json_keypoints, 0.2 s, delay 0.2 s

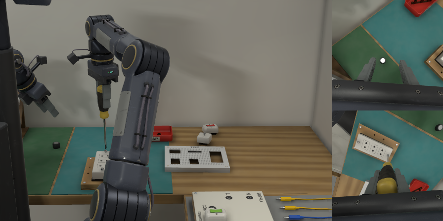R 465 24 212, 0 0 -100, 64 77 0, 29. L 509 239 143, 49 -25 -84, -45 -89 0, 50. Base. Camera -839 -609 726, 89 30 -35, 32 -95 0
{"right": {"points": [465.4, 24.5, 331.6, 449.5, 5.2, 211.7, 480.8, 42.7, 211.5]}, "left": {"points": [450.2, 269.2, 243.4, 493.0, 207.9, 143.1, 524.6, 270.6, 142.9]}, "base": [0.0, 0.0, 0.000]}

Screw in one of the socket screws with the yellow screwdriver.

{"right": {"points": [465.2, 24.3, 331.2, 468.0, 14.1, 211.3, 462.8, 33.5, 211.2]}, "left": {"points": [450.3, 269.1, 243.2, 493.2, 207.9, 143.0, 524.7, 270.6, 142.7]}}
